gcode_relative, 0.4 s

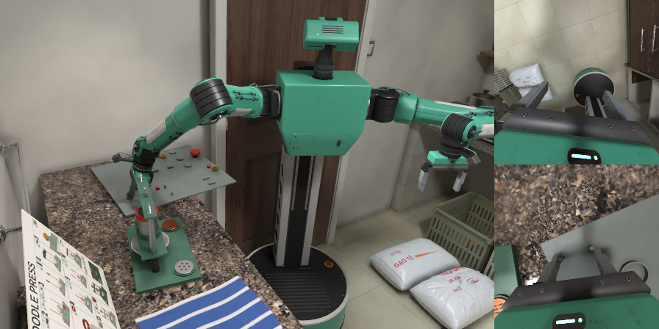R 263 -703 32, 11 -32 -94, -94 -34 1, 66. L 448 317 188, 0 0 -100, 0 -100 0, 110. Base. Camera 1448 -392 814, -88 7 -47, 7 100 3

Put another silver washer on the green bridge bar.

T1 G91 G1 X-4.8 Y12.6 Z-1.0 A0.0 B0.1 C-0.5 S18.4
T2 G91 G1 X0.0 Y0.4 Z-0.1
